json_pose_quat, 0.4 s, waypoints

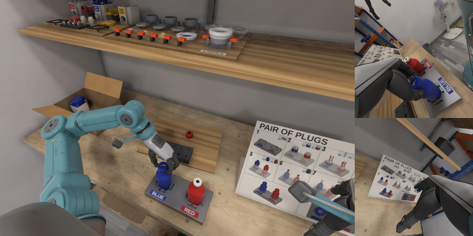R 491 -75 342, 9 11 -99, 99 6 10, 96, tips 15 -12 123, 21 106 124, 4 106 125. L 350 287 148, 0 0 -100, -54 84 0, 35, tips 15 -20 125, 21 -71 126, 4 -70 126. Base. Camera 202 -31 668, 42 64 -65, 84 -55 0
{"right": {"position": [0.491, -0.075, 0.342], "rotation": [0.007, -0.681, -0.728, -0.072], "gripper": 0.096, "thumb": [0.015, -0.012, 0.123], "index": [0.021, 0.106, 0.124], "middle": [0.004, 0.106, 0.125]}, "left": {"position": [0.350, 0.287, 0.148], "rotation": [0.002, -0.280, 0.960, -0.001], "gripper": 0.035, "thumb": [0.015, -0.020, 0.125], "index": [0.021, -0.071, 0.126], "middle": [0.004, -0.070, 0.126]}, "base": [0.000, 0.000, 0.000]}

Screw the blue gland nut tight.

{"left": {"position": [0.350, 0.287, 0.147], "rotation": [-0.001, -0.257, 0.966, 0.000], "gripper": 0.019, "thumb": [0.016, -0.032, 0.122], "index": [0.021, -0.065, 0.124], "middle": [0.004, -0.067, 0.124]}}
